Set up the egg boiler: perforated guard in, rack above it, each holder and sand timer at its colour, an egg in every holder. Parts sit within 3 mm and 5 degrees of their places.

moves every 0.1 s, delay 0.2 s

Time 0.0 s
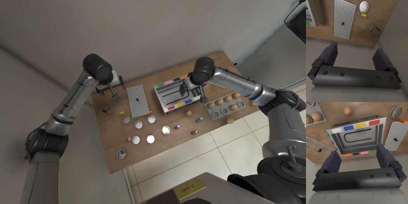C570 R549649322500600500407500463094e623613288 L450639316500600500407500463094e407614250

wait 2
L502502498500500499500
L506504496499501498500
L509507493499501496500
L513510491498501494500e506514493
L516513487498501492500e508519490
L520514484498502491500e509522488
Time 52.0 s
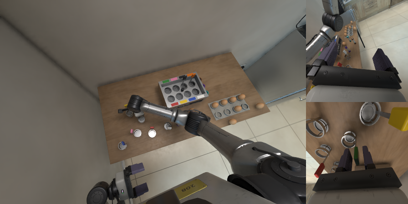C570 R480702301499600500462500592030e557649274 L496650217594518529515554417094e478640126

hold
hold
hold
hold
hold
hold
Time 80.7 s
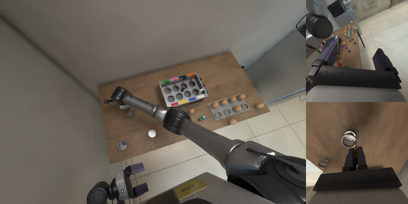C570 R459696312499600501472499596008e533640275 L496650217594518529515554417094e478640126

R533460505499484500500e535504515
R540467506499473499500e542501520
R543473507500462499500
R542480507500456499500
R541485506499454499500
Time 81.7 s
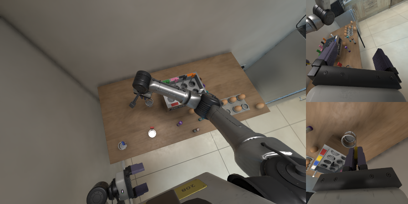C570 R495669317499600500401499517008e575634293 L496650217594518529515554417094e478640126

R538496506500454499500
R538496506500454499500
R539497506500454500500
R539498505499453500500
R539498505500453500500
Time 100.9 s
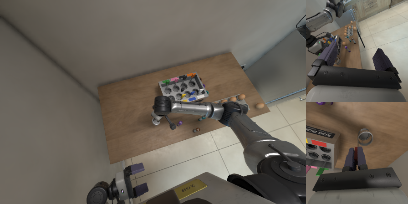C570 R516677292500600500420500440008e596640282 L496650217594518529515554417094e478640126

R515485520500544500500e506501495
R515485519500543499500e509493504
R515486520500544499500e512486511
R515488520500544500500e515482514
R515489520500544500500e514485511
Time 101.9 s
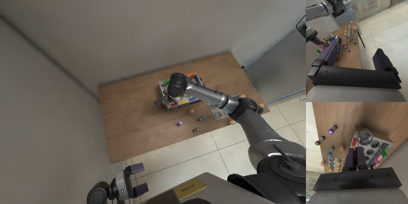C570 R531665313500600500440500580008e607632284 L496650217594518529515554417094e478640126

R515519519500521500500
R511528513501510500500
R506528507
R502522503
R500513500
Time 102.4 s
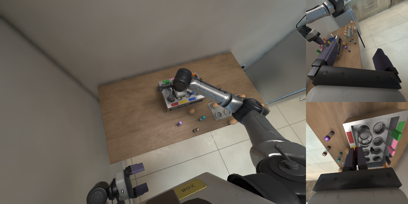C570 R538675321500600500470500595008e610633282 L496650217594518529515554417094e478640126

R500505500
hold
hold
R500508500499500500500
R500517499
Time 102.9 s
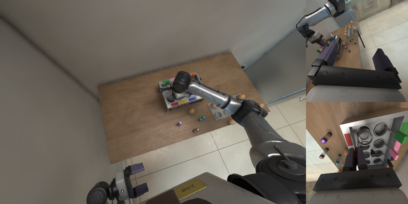C570 R538678321500600500470500595008e609634281 L496650217594518529515554417094e478640126

R500522499
R500520499
R500516500
R500511500
R500509500
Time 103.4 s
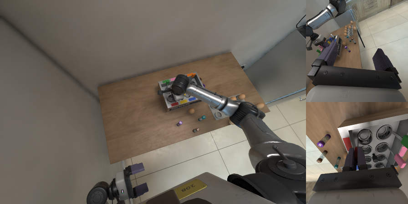C570 R538687321500600499470501595008e608636279 L496650217594518529515554417094e478640126

R500508500500501500513
hold
R500501500500500500500
hold
hold
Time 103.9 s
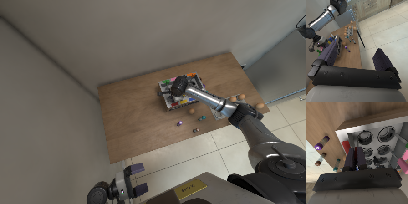C570 R538690321500600499471501596013e607637278 L496650217594518529515554417094e478640126

R500500500
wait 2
R500488500500500500523
R500476498e506491506
R502468495500499500500
R504469491500496500500
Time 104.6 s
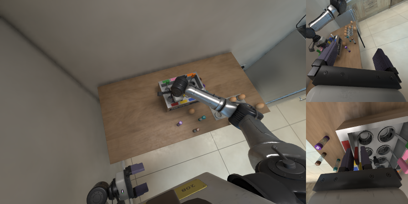C570 R538687321500600499470500596023e608636279 L496650217594518529515554417094e478640126

R505480484500487500500
R507495478500477500500
R509511473499467499500
R509519472500459500500
R509523471500455500500
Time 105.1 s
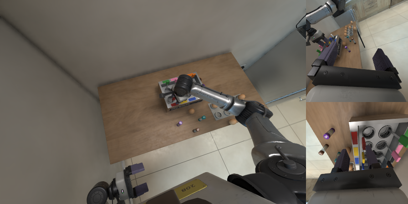C570 R541678313500600500449500586044e616631279 L496650217594518529515554417094e478640126

R510524470500455500500
R510524470500455500500e513491497
R510524471500455500500e512492498
R509524471500455500500e509494498
R509525470499458500500
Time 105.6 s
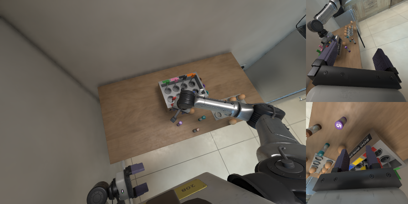C570 R546690298500600500403500524044e623627276 L496650217594518529515554417094e478640126

R509522474499471500500
R508517479500484500500
R504510488500493500500
hold
R499500500
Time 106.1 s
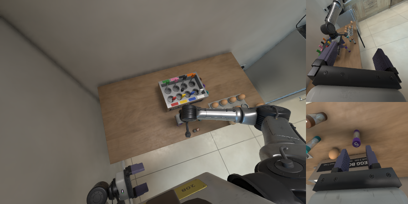C570 R550701285500600500404500471044e626627274 L496650217594518529515554417094e478640126

hold
R500502499
R500512500
R500523500
R500527500
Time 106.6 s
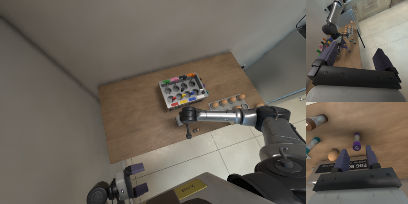C570 R550702285500600500405500470044e626628273 L496650217594518529515554417094e478640126

R500523500
R500513500
hold
hold
R500500500500500500475
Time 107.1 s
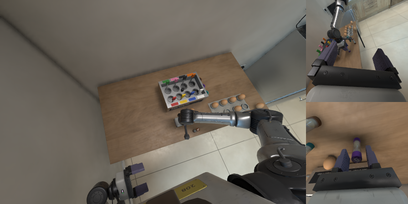C570 R550712285500600500405500470044e623631271 L496650217594518529515554417094e478640126

R500500500
hold
hold
hold
hold
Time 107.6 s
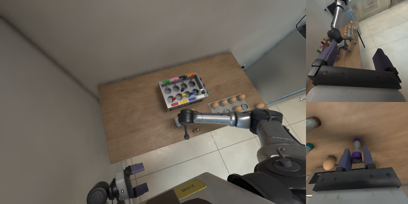C570 R550712285500600500405500470024e623631271 L496650217594518529515554417094e478640126

hold
R500500500500500500495
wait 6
R500490501
R501478502
R504465506
R507457510
R512453517500497500500e517471514
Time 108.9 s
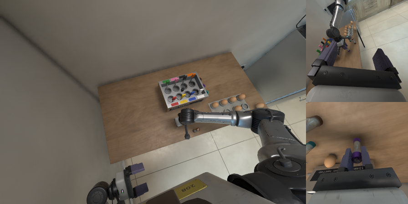C570 R550706285500600500405500470023e626628273 L496650217594518529515554417094e478640126

R516453523500494500500e518466515
R521456530500489500500
R523461534500484500500
R525466538500478500500
R527470540500475500500
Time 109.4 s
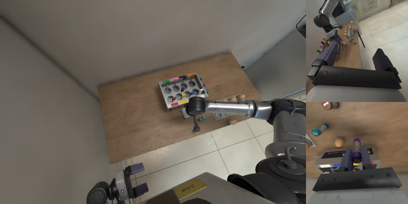C570 R558683296500600500409500459023e635611279 L496650217594518529515554417094e478640126

R529473542500473500500
R530476543500472500500
R530478543500471499500
R530481544500471499500
R531485546500470500500
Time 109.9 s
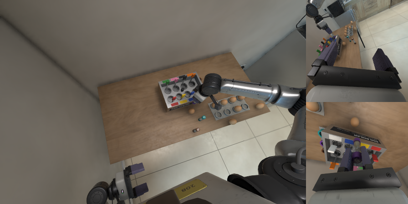C570 R572668318500600500437500423023e641596281 L496650217594518529515554417094e478640126

R531489546500470500500
R531496545501470500500
R529504543501472500500
R526515538500479500500
R521524532500486499500
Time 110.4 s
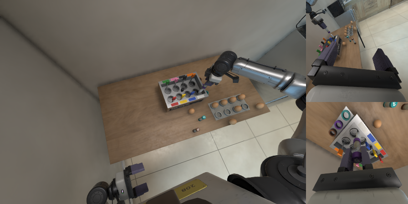C570 R588663341500600500484500401023e640593284 L496650217594518529515554417094e478640126

R517534525501491499500
R513541519
R509547512501498500500
R505547506
R501540502e484517506
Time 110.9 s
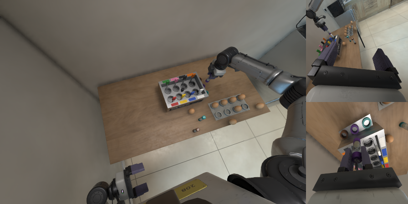C570 R598678356500600500503500400023e632602288 L496650217594518529515554417094e478640126

R500529500500500499500
R500515500
hold
hold
hold
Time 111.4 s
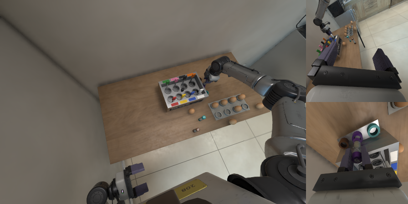C570 R599693357500600500504500400023e627608290 L496650217594518529515554417094e478640126

hold
R499502500
R499504500
R499506500
R499506500
R499506500
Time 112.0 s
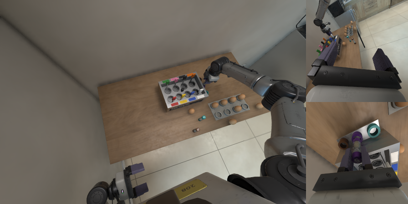C570 R599694357500600500504500400023e626609290 L496650217594518529515554417094e478640126

R500506500
R500506500
R500505500
R500505500
R500505500500500499500
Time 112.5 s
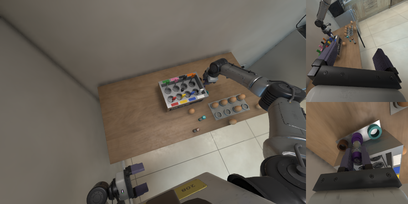C570 R598697357500600500504500400023e624610290 L496650217594518529515554417094e478640126

R500506500
R500506500
R500506500
R500505500
R500505500
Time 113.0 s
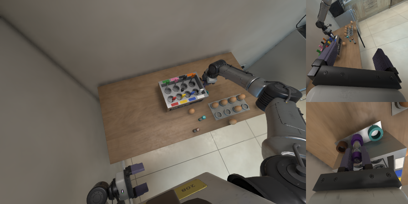C570 R599700357501600500504500400023e623612291 L496650217594518529515554417094e478640126

R500505500500500500513
R500504500
hold
hold
hold
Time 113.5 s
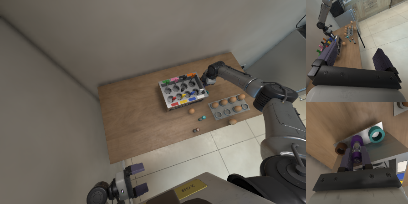C570 R598702357501600500504500400027e622613291 L496650217594518529515554417094e478640126

hold
hold
hold
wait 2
R500488499
R500475498500500500508
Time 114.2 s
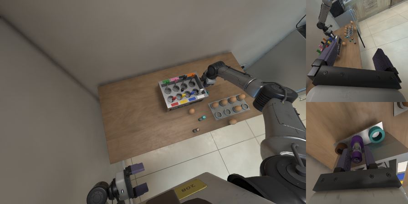C570 R598702357501600500504500400036e622613291 L496650217594518529515554417094e478640126

R500463494
R498459487500499500500
R497461476500495500500
R496468465500491501500
R494478455499484501500
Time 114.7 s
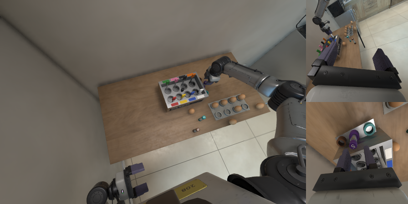C570 R598685351501600501507501400036e633603287 L496650217594518529515554417094e478640126

R493488448499478500500
R493497445499475500500
R493503444499475501500
R493509444499475501500
R493513445499475501500
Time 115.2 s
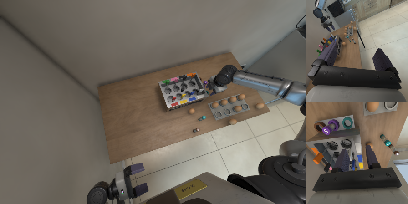C570 R595679325501600501542500409044e646592277 L496650217594518529515554417094e478640126

R493519446499477500500
R494524450499480500500
R494531459500487500500
R495535469500493501500
R497534481
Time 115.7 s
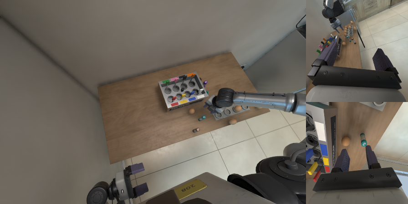C570 R591690300500600500572500430044e649592272 L496650217594518529515554417094e478640126

R499528491
R501516498
hold
hold
hold
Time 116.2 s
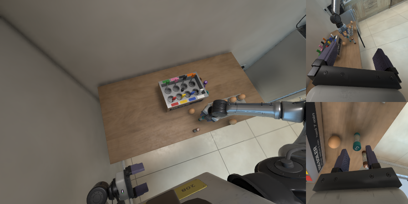C570 R591701294500600500573500432044e646599271 L496650217594518529515554417094e478640126

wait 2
R500512500e495506504
R499524500
R499528500
R500523500
R501513500
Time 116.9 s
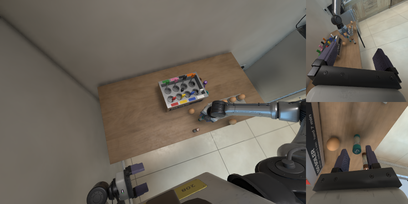C570 R590707294499600500573501432044e644604272 L496650217594518529515554417094e478640126

hold
hold
R501500500500500499475
hold
hold
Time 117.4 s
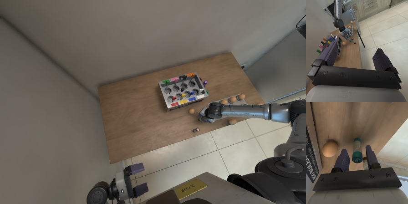C570 R591712294500600500573500432044e642606272 L496650217594518529515554417094e478640126

hold
hold
hold
hold
hold
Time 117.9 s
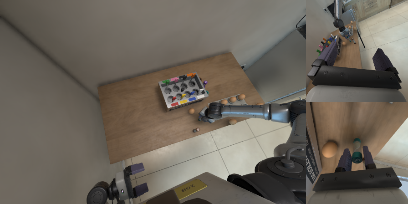C570 R591712294500600500573500432024e642606272 L496650217594518529515554417094e478640126

hold
R500500500500500500495
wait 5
R500490500
R500478501
R502464506
R503456511500501500500
R505453520500503500500
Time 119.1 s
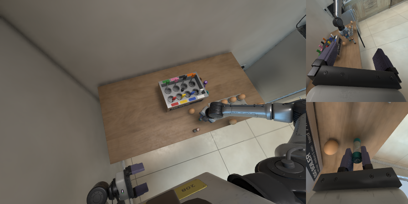C570 R591706295500600500573500432023e645601272 L496650217594518529515554417094e478640126

R507454528500507500500
R510460537499512500500
R512467544500516500500
R513475549500518501500
R513481552500520500500
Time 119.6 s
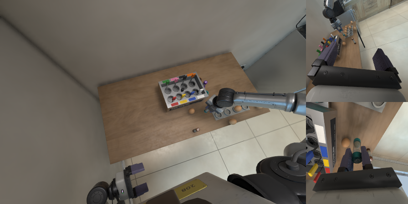C570 R595684308501600500564499423023e649588273 L496650217594518529515554417094e478640126

R514488553500521500500
R513494552500520500500
R512504543501514500500
R509515533501508500500
R505527519
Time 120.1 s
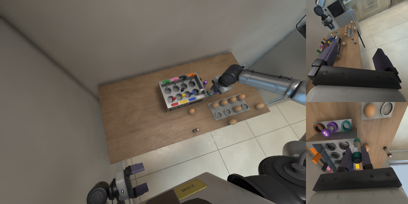C570 R601676335499600499534500406023e644592279 L496650217594518529515554417094e478640126

R502534510
R501533503
R500526500
R500514499
hold
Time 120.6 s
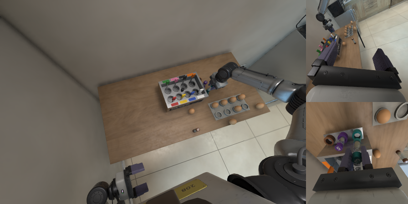C570 R603690343499600500530500405023e638602282 L496650217594518529515554417094e478640126

hold
hold
R500501500
R500503500500500499500
R500505500
R499506500
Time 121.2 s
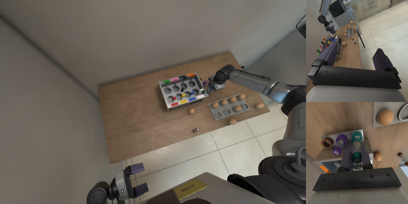C570 R603693342500600500530500405023e637603282 L496650217594518529515554417094e478640126

R500506500
R500506500
R500505500
R500505500
R500506500
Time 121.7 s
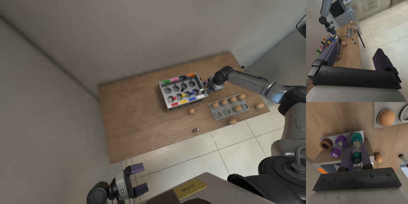C570 R603696342500600500530500405023e636605283 L496650217594518529515554417094e478640126

R500506500
R500506500
R500506500
R500506500
R500505500
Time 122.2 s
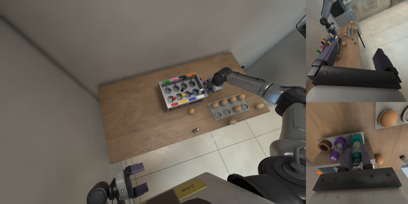C570 R603699342500600500530500405023e635606283 L496650217594518529515554417094e478640126

R500505500
R500506500
R500505500500500500513
hold
hold
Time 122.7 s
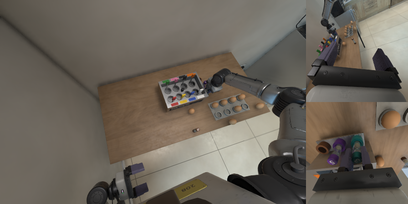C570 R603702342500600500530500405023e633608283 L496650217594518529515554417094e478640126

hold
hold
hold
hold
hold
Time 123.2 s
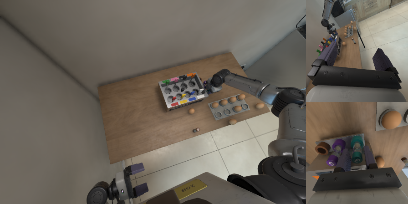C570 R603702342500600500530500405036e633608283 L496650217594518529515554417094e478640126

R500488499
R499476498500500500508
R498466493500499500500
R495464485500498500500
R491469473500494500500
R487479464499489500500
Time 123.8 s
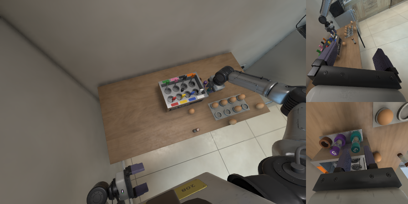C570 R602690339501600500531500405044e639600281 L496650217594518529515554417094e478640126

R483491455499482500500
R481500451499475500500
R481509448500472500500
R481514449500472501500
R481517449499472501500e501503497
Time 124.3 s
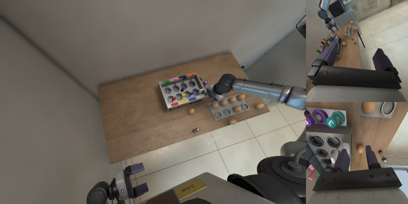C570 R594685317501600501562500421044e646593275 L496650217594518529515554417094e478640126

R481518450499472500500
R481518450500473500500
R481519449500474500500
R482519452499477500500
R484517456499481500500
